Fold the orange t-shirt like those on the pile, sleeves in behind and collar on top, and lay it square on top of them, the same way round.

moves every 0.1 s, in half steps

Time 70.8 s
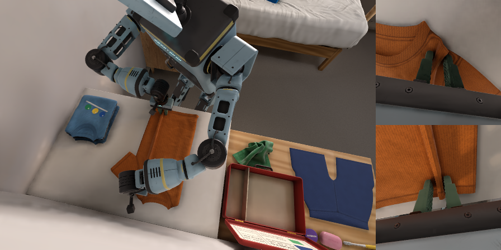C564 R478728379500600500402500520021e407667410 L456728279500600500402499521020e529655298

R500506500500500500497
R500506500500500500490
R498504501500500500496 L500508500500500500494
R497506499
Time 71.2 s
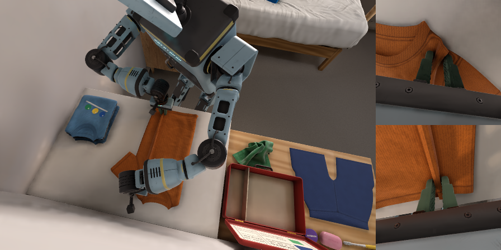C564 R478728379500600500402500520014e407667410 L456728279499600500402499520015e529655298

hold
hold
hold
hold
R500504500500500500493 L502508499502500499493
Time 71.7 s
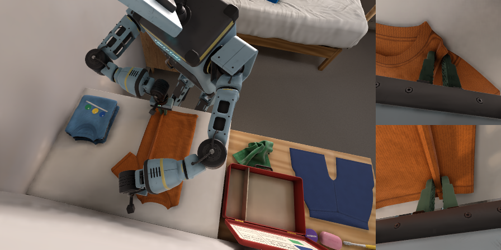C564 R478728379500600500402500520014e407667410 L456728278499600500402499520008e529655298

R500504500500500500493 L502508499502500499493
R499506498 L500508500500500500495
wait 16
L500506500
hold
L500508500
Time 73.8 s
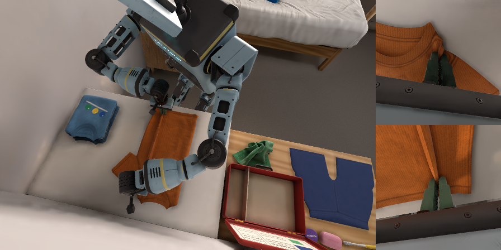C564 R478728379500600500402500520005e407667410 L456728278500600500402499520004e529655298

R498504501
hold
R499506498
R499506498502500499495
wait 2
